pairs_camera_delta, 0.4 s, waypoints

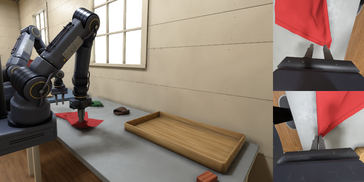R -312 161 909, -3 99 17, 69 -10 71, 3. L -597 94 1250, -3 99 17, -78 8 -62, 33. Base. Camera 1208, 3 -99 -17

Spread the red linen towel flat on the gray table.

R: rotation rx=+0.0 ry=+0.0 rz=+0.1 grip=-3 | L: position x=+101 y=-20 z=+25 rotation rx=-0.4 ry=+13.1 rz=+1.9 grip=+7 | base forward=+0 left=+0 turn_left=+0.0
